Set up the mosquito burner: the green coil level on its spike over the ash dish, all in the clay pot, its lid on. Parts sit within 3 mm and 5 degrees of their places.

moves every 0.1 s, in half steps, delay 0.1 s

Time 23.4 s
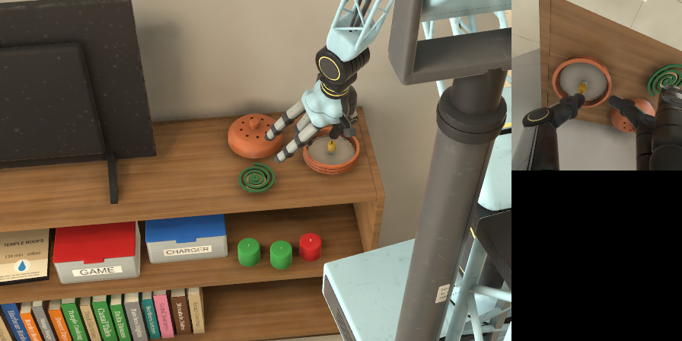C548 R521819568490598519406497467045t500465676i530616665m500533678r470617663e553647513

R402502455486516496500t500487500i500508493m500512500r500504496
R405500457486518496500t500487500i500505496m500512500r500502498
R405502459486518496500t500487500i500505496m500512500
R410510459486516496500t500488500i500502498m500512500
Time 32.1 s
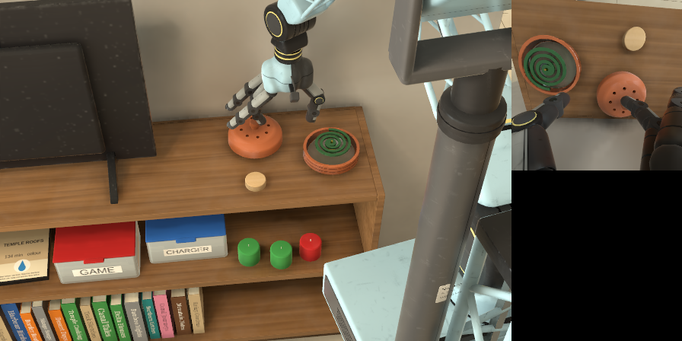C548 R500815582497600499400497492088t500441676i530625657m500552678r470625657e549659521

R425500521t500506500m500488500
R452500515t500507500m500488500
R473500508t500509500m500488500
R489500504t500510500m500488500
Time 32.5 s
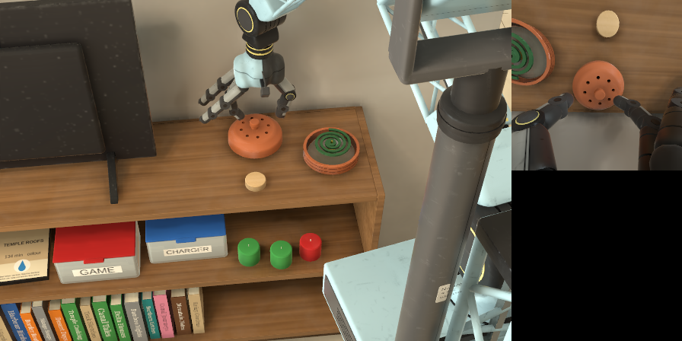C548 R486815586496600500400495492068t500448676i530625657m500539678r470625657e541665522

R496500501t500512500m500494500
Rt500512500m500495500
Rt500512500
Rt500508500m500499500
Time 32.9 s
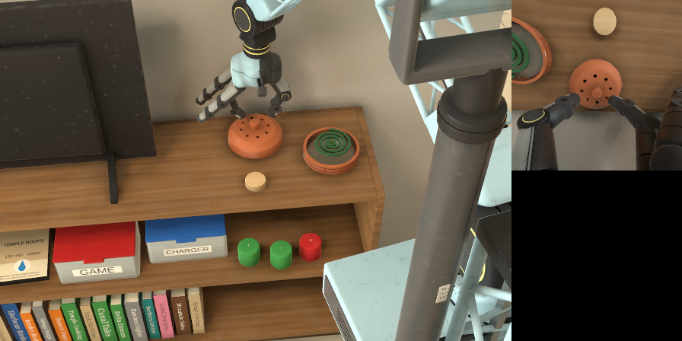C548 R485815586495600500400495492047t500460676i530625657m500530678r470625657e540665522

Rt500503499i500499501m500494498r500499501
Rt500502500i500500499m500499500r500501500
Rt500504500
Rt500503500i500500499m500498500r500499501
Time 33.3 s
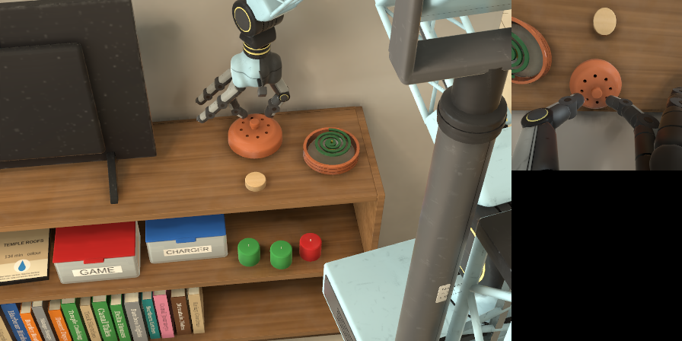C548 R485815586495600500400495492038t500465676i530623659m500526678r470625657e540665522

R500502500t500501500i500503497m500501500r500499501
R499514498t500501500
R499526498t500502500m500499500
R499532498500502500500t500505500m500496500r500501499
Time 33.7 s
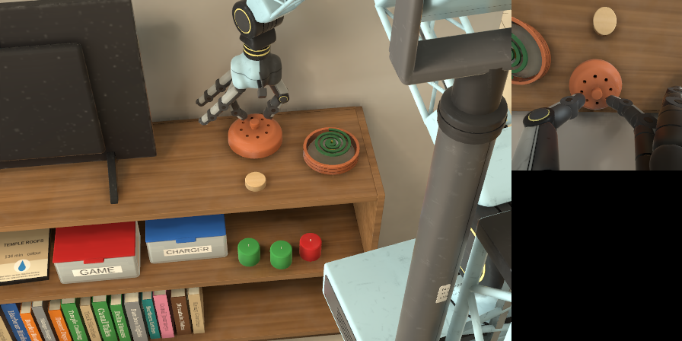C548 R485817586495600500400495492036t500468676i530620661m500527678r470624658e540666522

R499530498t500505500
R499520498t500505500m500496500
R500510500t500505500m500496500
R500502500501500502500t500505500m500496500
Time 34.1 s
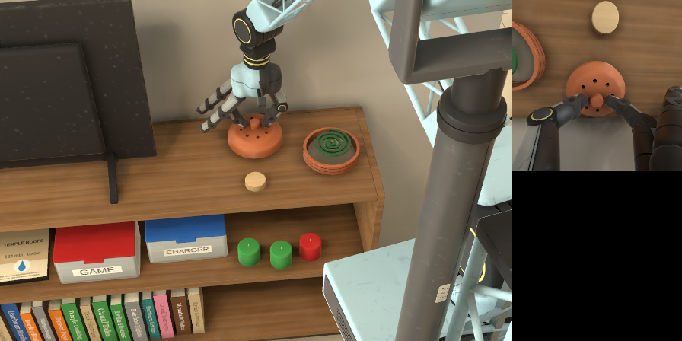C548 R485822586495600500400495493027t500473676i530621661m500523678r470623658e538670524

R500500500t500505500m500496500
Rt500505500m500496500
Rt500505500m500501500
Rt500504499i500504497m500494498r500501499
Rt500510496i500500499m500483493r500498502
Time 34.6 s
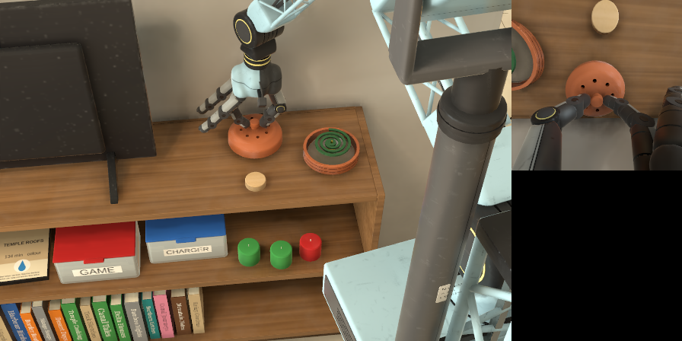C548 R485822586494600500400494493020t500477676i530621661m500520678r470623659e539670524

Rt500516493i500496503m500472488r500494505
Rt500518492i500492506m500471487r500491507
R500496500t500518492i500492506m500471487r500491507
R500482500t500518492i500492506r500493505
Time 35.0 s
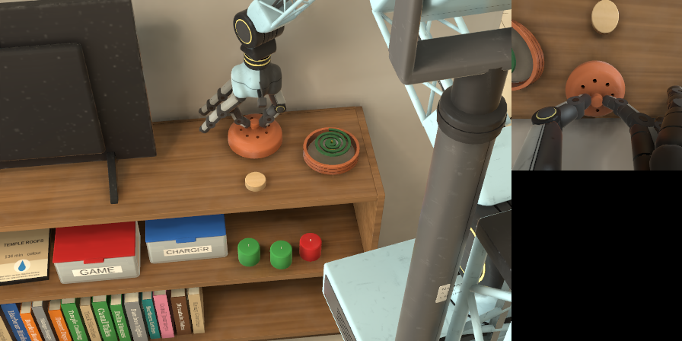C548 R485823586494600500400494493016t500479676i530618662m500518677r470616664e539670524

R502462499i500492505r500497502
R516438497i500492505
R536426493i500492505r500501499
R563440487i500492505
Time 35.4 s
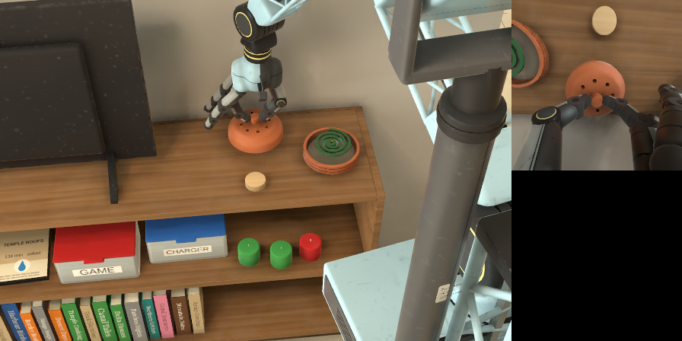C548 R486816585494600500400494493016t500479676i530608669m500518677r470606671e540665522

R586462481i500492505
R598484478497500499500
R600492477
R595498476
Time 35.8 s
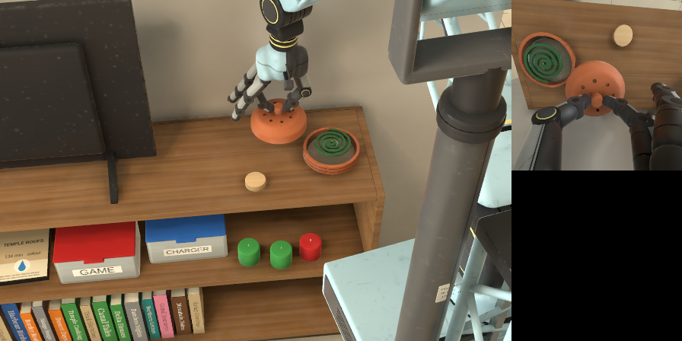C548 R502808582494600500400494493016t500479675i530600675m500518677r470603673e551654518

R590498480
R569498485
R543498491
R521500493
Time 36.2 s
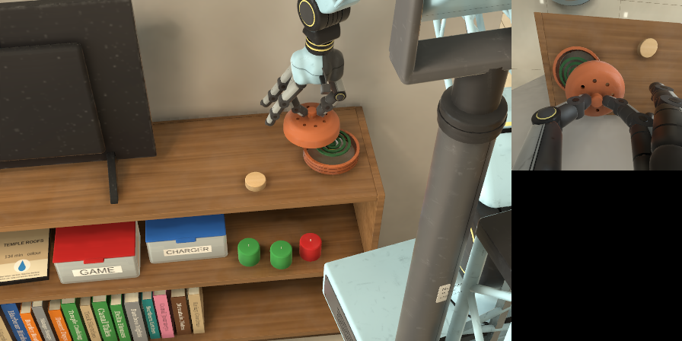C548 R519807578494600500400494493016t500479675i530598675m500518678r470603673e562649517

R512498498
hold
hold
hold
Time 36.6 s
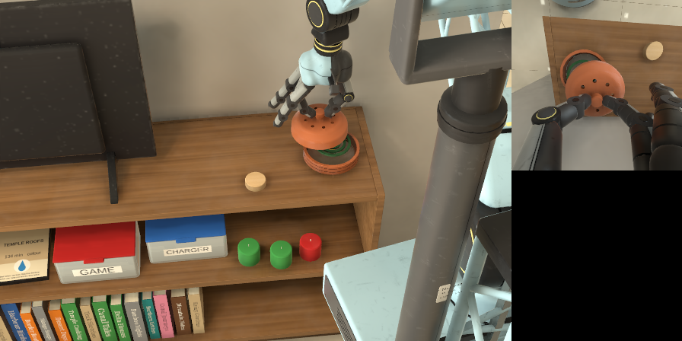C548 R523808577495600500400495493016t500479675i530598675m500518678r470603673e564648517

R499498498500498500500
hold
hold
hold
R512498492
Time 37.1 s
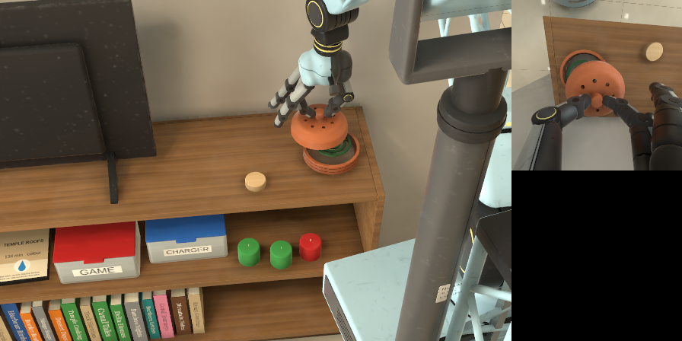C548 R522808577495600500400495492016t500479675i530598675m500518678r470603673e564648517

R524500482502500499500
R535504470509500501500
R536510468515500502500
R526518475518500503500
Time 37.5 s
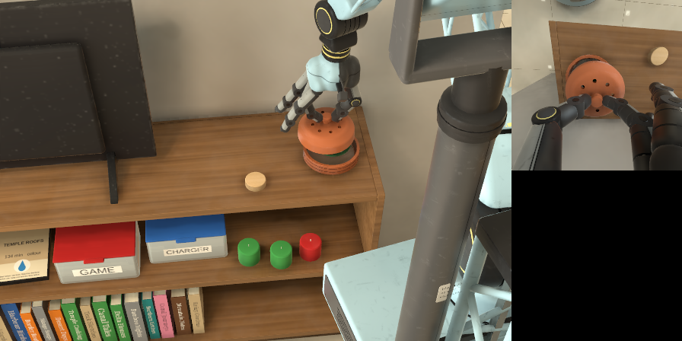C548 R527809573494600503400495492016t500479675i530598675m500518678r470603673e565646515

R511524488515500502500
R501526496
R501522497
R502512499
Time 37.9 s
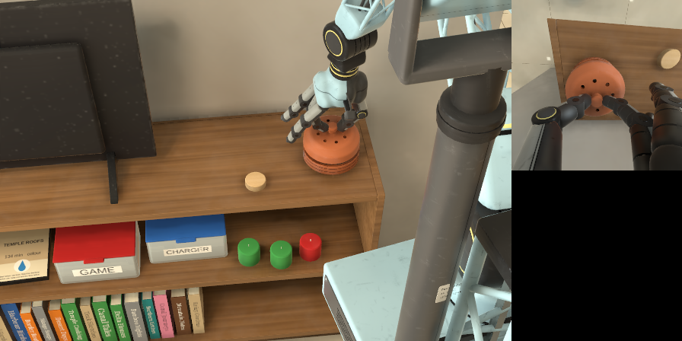C548 R530814571494599512401494491016t500479675i530598675m500518678r470603673e562645513

R501506497496500499500
R499504498491500499500
R499506504489500499500
R500508506489500499500
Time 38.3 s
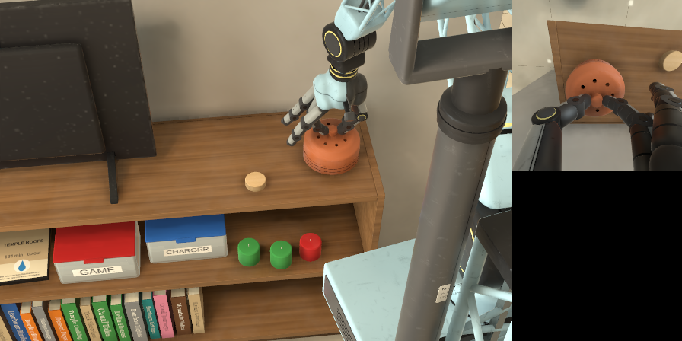C548 R530816571494600508400495492016t500479675i530598675m500518678r470603673e562647515

R500506508489500499500
R500504506489500499500
R500502506
hold
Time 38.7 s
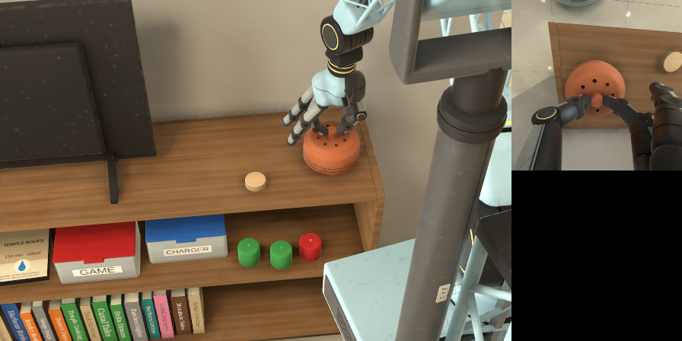C548 R530817572495600500400495492016t500479675i530598675m500518677r470603673e566651519

R498500501
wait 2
R500502500t500514494m500478491r500504498
Rt500505499m500492498r500501499
Rt500499500m500500501r500499500
